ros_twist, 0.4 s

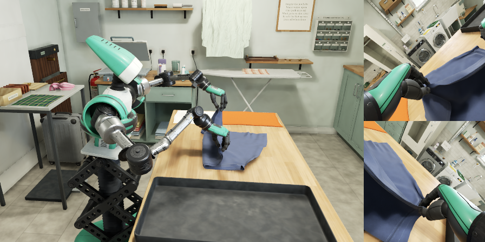R 578 -148 248, 14 1 -99, 98 14 14, 0, tips 16 38 125, 22 50 126, 8 49 126, -12 47 121, -28 49 109. L 576 136 341, 24 -6 -97, -93 26 -25, 0, tips 15 -37 125, 23 -51 126, 1 -51 127, -13 -47 122, -28 -49 109. Base. Camera 506 -1431 879, -8 93 -37, 100 9 0

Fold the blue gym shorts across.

right_twist: {linear: {x: 0.000, y: 0.000, z: 0.000}, angular: {x: 0.00, y: 0.00, z: 0.00}}
right_gripper: {position: 0.000}
right_thumb: {thumb_x: 0.000, thumb_y: 0.000, thumb_z: 0.000}
right_index: {index_x: 0.000, index_y: 0.000, index_z: 0.000}
right_middle: {middle_x: 0.000, middle_y: 0.000, middle_z: 0.000}
right_ring: {ring_x: 0.000, ring_y: 0.000, ring_z: 0.000}
right_little: {little_x: 0.000, little_y: 0.000, little_z: 0.000}
left_twist: {linear: {x: 0.000, y: 0.000, z: 0.000}, angular: {x: 0.00, y: 0.00, z: 0.00}}
left_gripper: {position: 0.000}
left_thumb: {thumb_x: 0.000, thumb_y: 0.000, thumb_z: 0.000}
left_index: {index_x: 0.000, index_y: 0.000, index_z: 0.000}
left_middle: {middle_x: 0.000, middle_y: 0.000, middle_z: 0.000}
left_ring: {ring_x: 0.000, ring_y: 0.000, ring_z: 0.000}
left_little: {little_x: 0.000, little_y: 0.000, little_z: 0.000}
cmd_vel: {linear: {x: 0.000, y: 0.000}, angular: {z: 0.000}}
